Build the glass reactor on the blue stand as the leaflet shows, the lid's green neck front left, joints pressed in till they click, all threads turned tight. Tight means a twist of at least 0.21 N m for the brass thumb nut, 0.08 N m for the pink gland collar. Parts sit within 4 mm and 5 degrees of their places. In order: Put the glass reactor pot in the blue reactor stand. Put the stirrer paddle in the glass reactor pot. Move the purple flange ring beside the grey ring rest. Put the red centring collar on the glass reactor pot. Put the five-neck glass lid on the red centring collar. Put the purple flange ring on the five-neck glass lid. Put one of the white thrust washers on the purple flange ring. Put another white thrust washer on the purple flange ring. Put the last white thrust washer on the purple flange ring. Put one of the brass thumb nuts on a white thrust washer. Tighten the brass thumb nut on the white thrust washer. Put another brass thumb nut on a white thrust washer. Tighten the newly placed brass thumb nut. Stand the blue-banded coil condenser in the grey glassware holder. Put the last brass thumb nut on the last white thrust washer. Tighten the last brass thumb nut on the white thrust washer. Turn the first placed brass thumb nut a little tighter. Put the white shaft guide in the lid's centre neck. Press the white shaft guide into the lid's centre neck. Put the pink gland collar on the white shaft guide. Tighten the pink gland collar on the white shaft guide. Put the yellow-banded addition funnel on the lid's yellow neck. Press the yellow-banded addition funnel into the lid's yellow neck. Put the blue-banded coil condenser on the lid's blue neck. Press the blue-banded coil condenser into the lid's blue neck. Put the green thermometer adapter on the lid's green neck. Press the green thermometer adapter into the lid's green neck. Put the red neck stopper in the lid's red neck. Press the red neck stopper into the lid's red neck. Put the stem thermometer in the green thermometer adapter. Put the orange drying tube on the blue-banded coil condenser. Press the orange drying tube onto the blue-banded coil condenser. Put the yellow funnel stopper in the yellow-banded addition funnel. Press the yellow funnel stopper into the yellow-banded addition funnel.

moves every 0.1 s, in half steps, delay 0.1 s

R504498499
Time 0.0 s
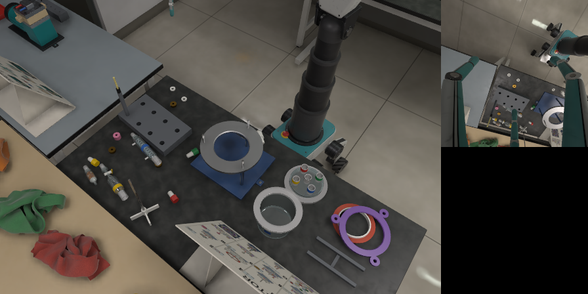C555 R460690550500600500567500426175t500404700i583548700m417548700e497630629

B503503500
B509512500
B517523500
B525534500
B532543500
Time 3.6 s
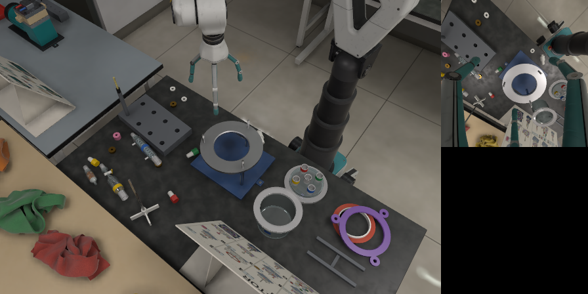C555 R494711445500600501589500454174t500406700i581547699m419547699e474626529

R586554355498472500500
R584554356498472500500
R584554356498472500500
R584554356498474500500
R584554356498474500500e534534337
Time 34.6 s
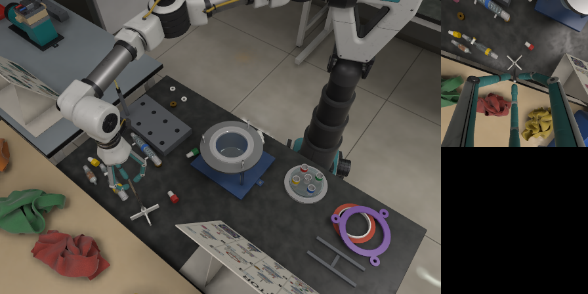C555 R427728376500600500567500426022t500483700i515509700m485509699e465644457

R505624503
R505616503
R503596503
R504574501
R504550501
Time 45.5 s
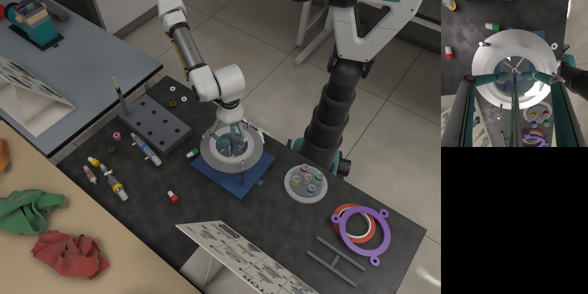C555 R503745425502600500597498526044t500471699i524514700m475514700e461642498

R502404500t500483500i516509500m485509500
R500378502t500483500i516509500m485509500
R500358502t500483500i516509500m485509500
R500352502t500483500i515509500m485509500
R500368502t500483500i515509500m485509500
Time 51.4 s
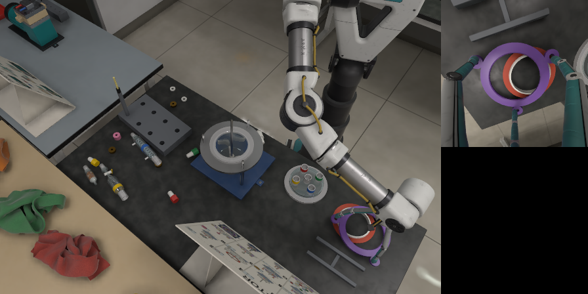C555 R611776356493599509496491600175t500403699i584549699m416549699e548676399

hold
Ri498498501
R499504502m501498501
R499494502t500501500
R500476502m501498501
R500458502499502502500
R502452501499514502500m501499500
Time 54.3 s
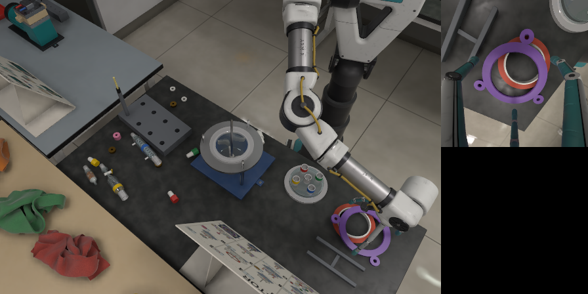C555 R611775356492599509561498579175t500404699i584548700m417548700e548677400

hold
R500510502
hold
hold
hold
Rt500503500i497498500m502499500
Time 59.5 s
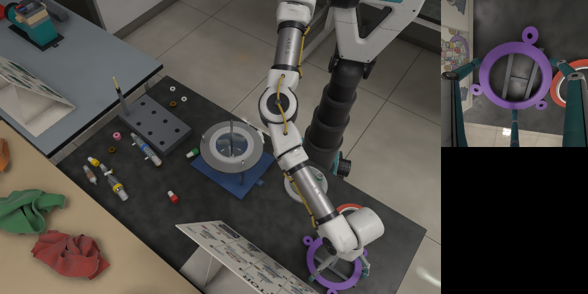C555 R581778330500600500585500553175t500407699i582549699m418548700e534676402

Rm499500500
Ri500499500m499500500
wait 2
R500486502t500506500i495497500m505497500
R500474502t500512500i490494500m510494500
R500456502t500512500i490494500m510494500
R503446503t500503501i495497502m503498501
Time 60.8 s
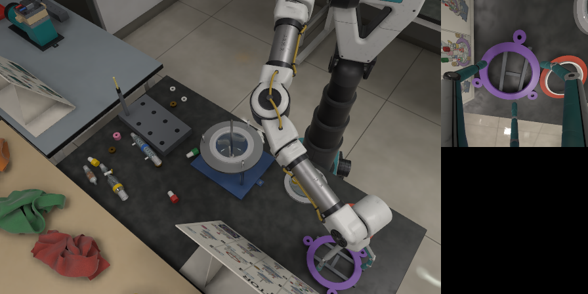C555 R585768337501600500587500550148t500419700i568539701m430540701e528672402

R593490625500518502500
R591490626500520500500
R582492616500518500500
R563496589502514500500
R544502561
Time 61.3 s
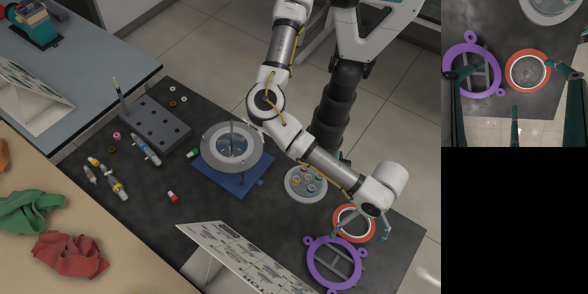C555 R601767359500600499592500539151t500418700i571541700m429541700e526675404

R527512535502504500500
R514520517
R506520507
hold
hold
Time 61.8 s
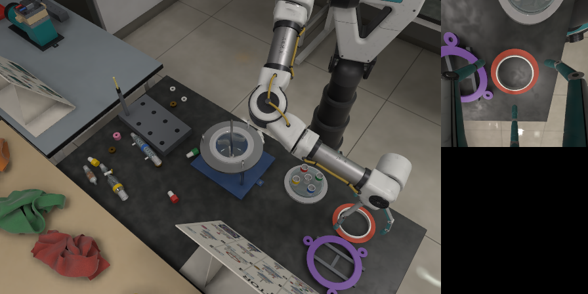C555 R604770364500600500593500538151t500418700i571541700m429541700e528678405

hold
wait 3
R502510501
R502524501
R504540501
R502548501
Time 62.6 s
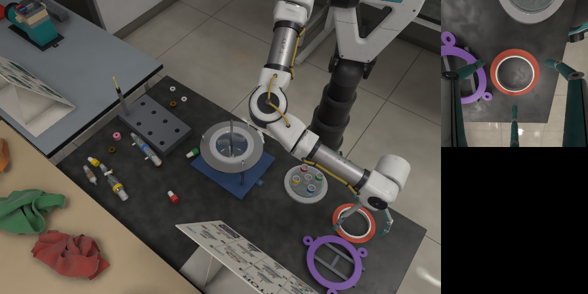C555 R604772364500600500593500538151t500418700i571541700m429541700e528679405

R502546501
R502538501
hold
R502512501
hold
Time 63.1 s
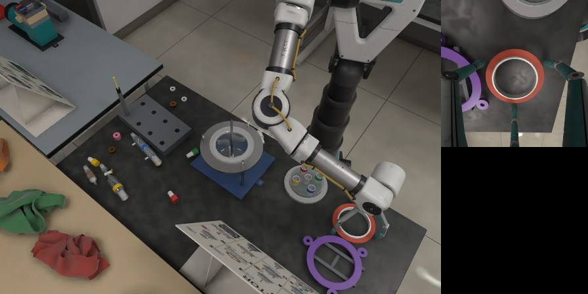C555 R604780364500600500593500538151t500418700i571541700m429541700e530682406

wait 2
R502498501
Rt500502500i498499500m501499500
Rt500504500i496498500m503498500
Rt500504500
Rt500504500i496498500m503498500
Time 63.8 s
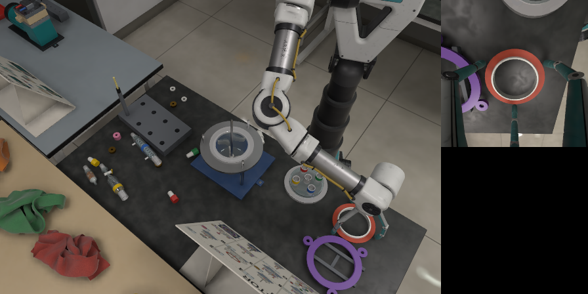C555 R604780364500600500593500538143t500422700i567539700m432539700e530682406

Rt500504500i496498500m503498500
Rt500504500i496497500m503498500
Rt500504500i496497500m503498500
Rt500499500i500499500m503498500
Rt500500499i500499500m500500499
Rt500506501i492495501m507496501
Rt500513501i484491502m514492502
Rt500516502i479488502m520488502
Rt500515501
Ri480488501
Rm519490501
Rm520490501
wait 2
R502486501
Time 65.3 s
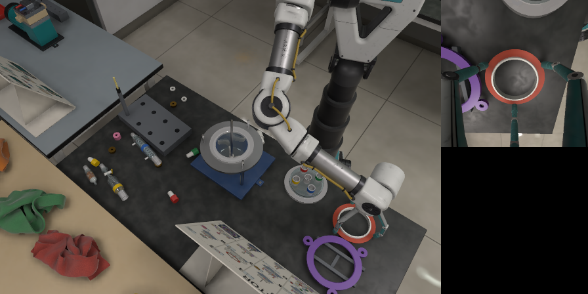C555 R604780364500600500593500538133t500427699i564537700m437537700e530682406

R502472501
R500454502
R497440505500502502500
R484426512500504502500
R470418520500508500500
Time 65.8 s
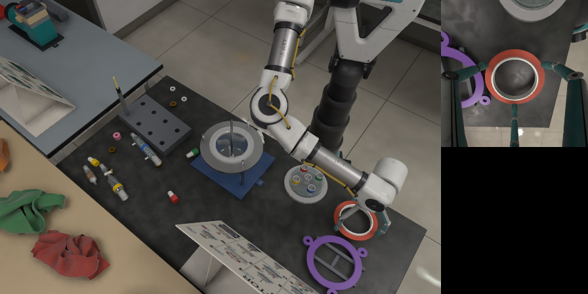C555 R604772364500600500593500537133t500428699i564537700m437537700e527679405

R463424524500508500500
R466438523
R479460515502504501500
hold
hold
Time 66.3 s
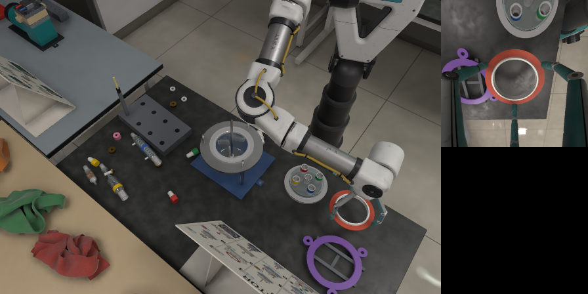C555 R598761368500600500594500533133t500428699i564537700m437537700e519674406

hold
hold
R495488505500502500500
R488476509i480489501m520491501
R472454519498506500500
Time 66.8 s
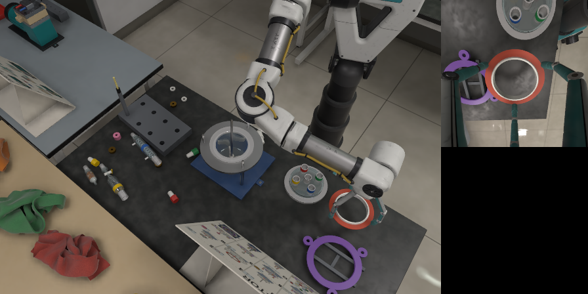C555 R597760368500600501595500532133t500428699i564537700m437537700e518673406

R458434529500508500500
R440408540500512500500
R423390548500516500500e411440530
R413380556500518500500e401436541
R404380561500520502500
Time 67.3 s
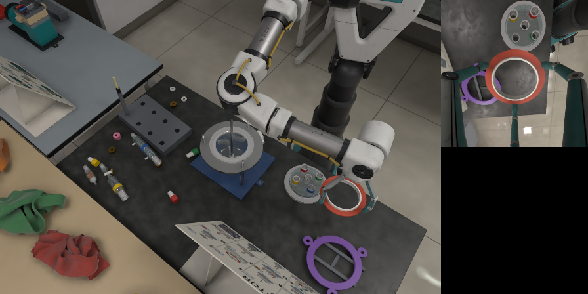C555 R585743375500600499597500524133t500428699i564537700m437538700e503665411

R397386567502520501500
R390398570502522501500
R382418574502524501500
R378436580502526501500
R372448581502526501500
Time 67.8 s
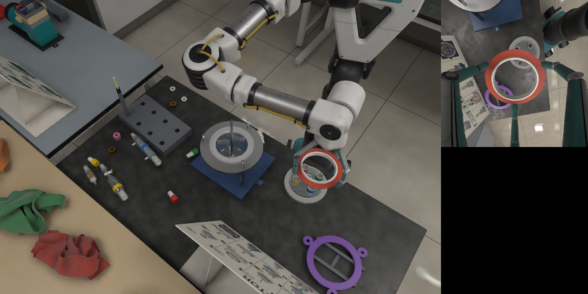C555 R562724389500600500600500509133t500428699i564537700m437538700e483655427

R368456584502526501500
R365458587502528501500e406456663
R365458587500528502500
R365456587500528502500
R368458584500528502500
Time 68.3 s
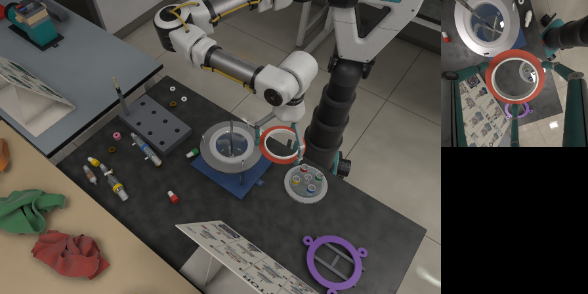C555 R535716405500600500600500491133t500428699i564537700m437538700e465647458

R378462580502526501500
R388466571502524500500
R395472567502522500500i479490501
R402480561500520502500
R418494553500516502500
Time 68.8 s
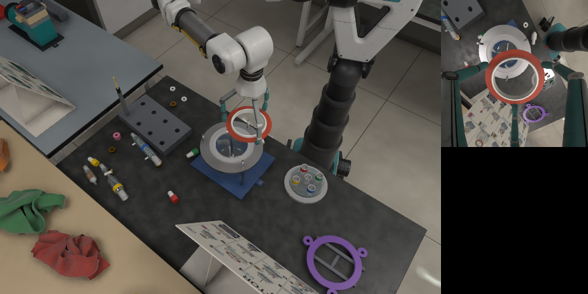C555 R512710419500600500597500474133t500428699i563538700m437538700e460639491

R440510542500512502500
R465536525500508502500
R482560513
R495594505
R500618502
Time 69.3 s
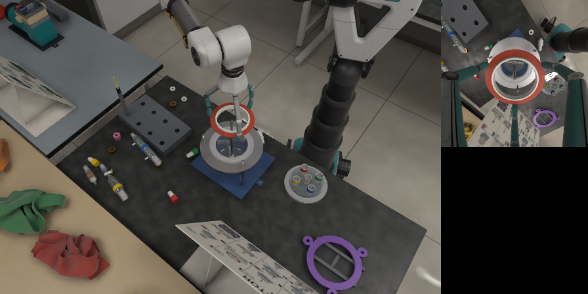C555 R503718424500600500595501469133t500428699i563538700m437538700e461638501

R502626501
R502618501
R503590503
R505562503
R505534503
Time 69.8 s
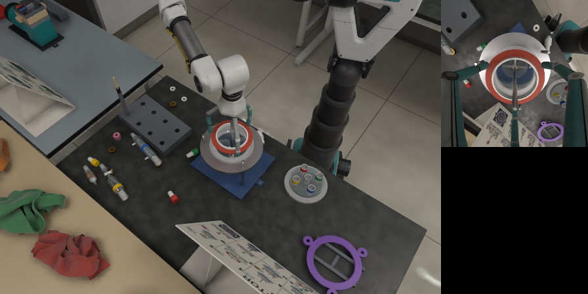C555 R503740425499600501595501469133t500428699i563538700m437538700e461643498

R504516501
hold
hold
Rt500513501i480488501m520491501
hold
hold
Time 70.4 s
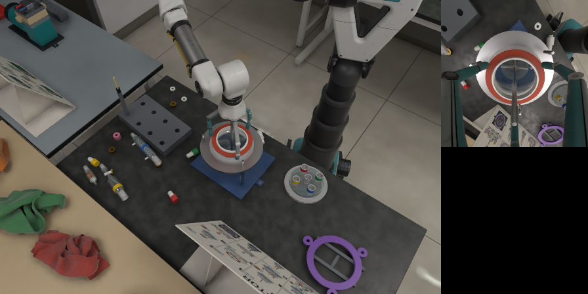C555 R503742424499600500595501469133t500428699i564538699m437538700e461644497

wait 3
R504496501
hold
hold
R500504502500500498500
R499512504498500499500i479489501
R499520504
R501522504
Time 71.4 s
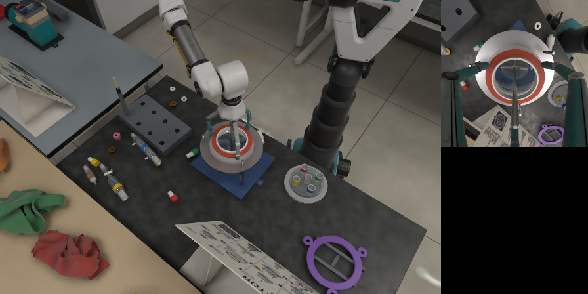C555 R503743425500600500595500469133t500428699i564538699m437538700e461644498

R502520501
R504516501
hold
hold
R502500501
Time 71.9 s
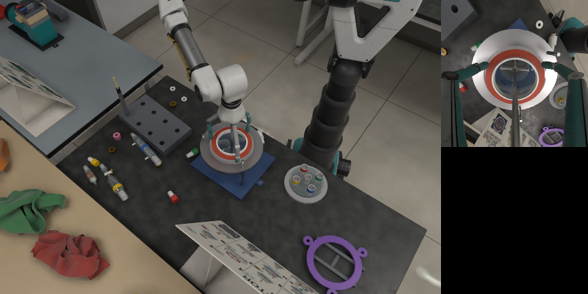C555 R503747425500600499595500469133t500428699i564538699m437538700e461645497

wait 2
Rt500506501i489495501m509495501
Rt500499500i500499500m500499500
Ri501500500m499500500
Rt500498500i502501500m499501500
Rt500498500i502501500m499501500
Rt500497500i502501500m498502500
Rt500490500i508504500m492504500
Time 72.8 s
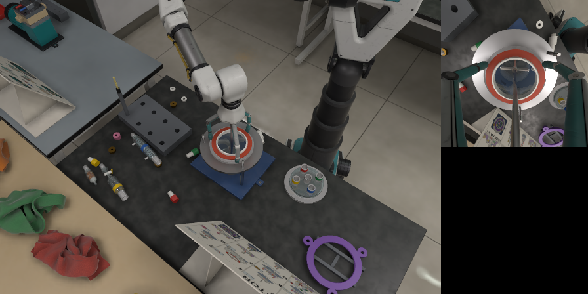C555 R503747425500600499595500469138t500426699i566539699m435539700e461645497

Rt500487500i510505500m491504500
Rt500489500i509504500
Rt500498500i501500500m499500500
Rt500502500i497498500m500499500
Rt500503500
hold
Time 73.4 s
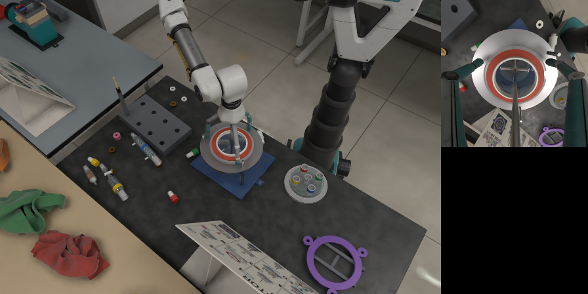C555 R503747425500600499595500469156t500415700i573542699m427542700e461645497

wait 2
R504488499t500495500i505503500m495503500
R503476497t500494500
R506458490502500500500
R511448477e497488486
R520446454504500499500
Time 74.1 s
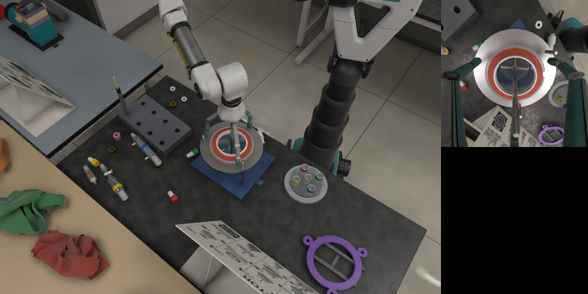C555 R504742423500600500595500469168t500409699i578545699m422545700e461644497

R531454433504496501500
R548474418505486503500
R565494414504472507500
R585516409503460512500
R599530410503450514500
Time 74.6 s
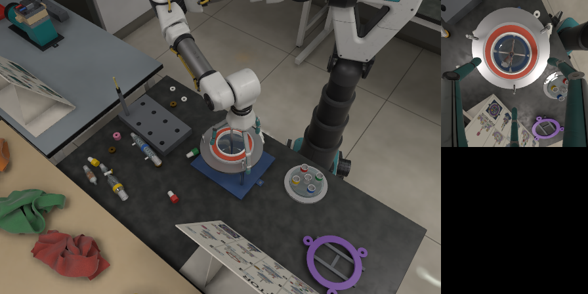C555 R512738409498600503598503480168t500409700i578545699m422545700e462649476

R606538418503448512500
R607544434502452508500
R612550462500460502500e546544396
R619558489501464498500e545546417
R628568508501466494500e546550429
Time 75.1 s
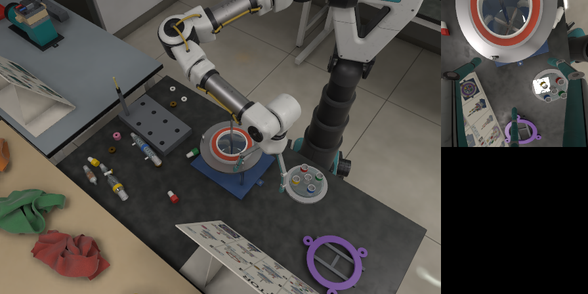C555 R533747397492600503599507511168t500409700i578545699m422545700e471659449

R636572518500468492500
R642574523498468490500
R640572523497470488500
R627568522496474491500
R608560519496480491500
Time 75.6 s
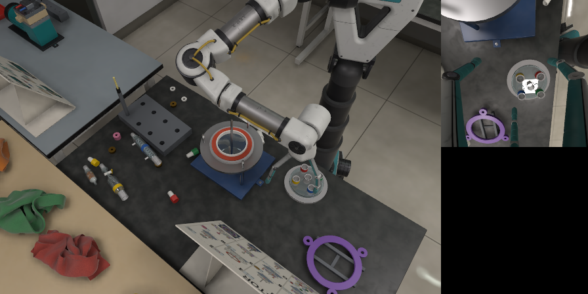C555 R560762400498600501595502532168t500409700i578545699m422545700e483672436

R578550514
R549538508499492496500
R526524504
hold
R505504503
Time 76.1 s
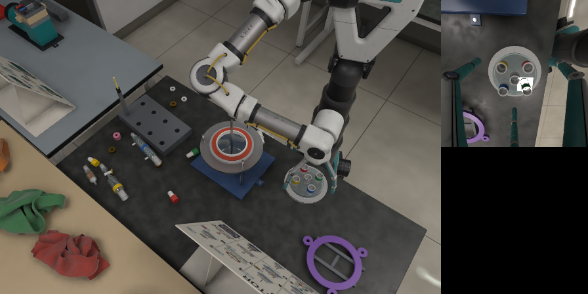C555 R570770401500600501593500538168t500409700i578545699m422545700e489678432

hold
hold
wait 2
R502510501498502500500
R500524502e501504504
R500542502
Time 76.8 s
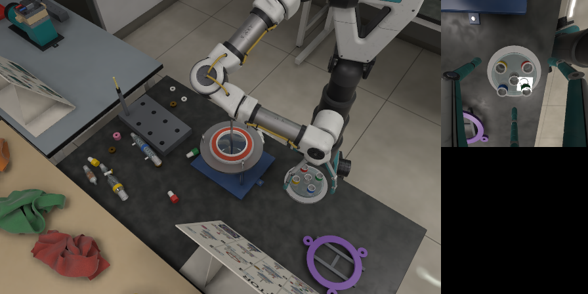C555 R570771402500600500593500538168t500409700i578545699m422545700e489679433

R500550500
R502548500
R502538500
R502524501
hold
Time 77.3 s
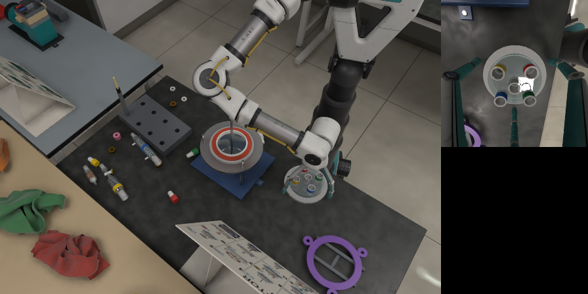C555 R570779401500600500593500537168t500409700i578545699m422545700e491682433

hold
hold
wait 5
Rt500505500i495497500m504498500
hold
Rt500505500i495497500m504498500
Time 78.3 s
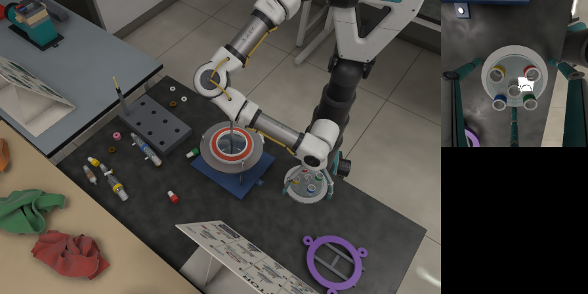C555 R570780402500600500593500537160t500413700i574543699m425543700e491682434

Rt500505500i495497500m504498500
Rt500505500i495497500m504498500
Rt500505500i495497500m504498500
Rt500505500i500500501m504498500
Rt500505501i492496502m506497501
Rt500516502i477487503m521488503
Rt500528503i461478502m535479503
